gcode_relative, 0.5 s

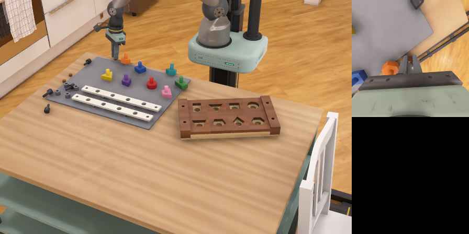R 279 -391 22, 11 -7 -99, -55 -84 0, 12. Camera 1871 694 1098, -72 -35 -60, -43 90 -1

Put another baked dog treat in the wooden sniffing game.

G91 G1 X-0.1 Y-0.4 Z7.5 A0.0 B0.0 C0.0 S9.3
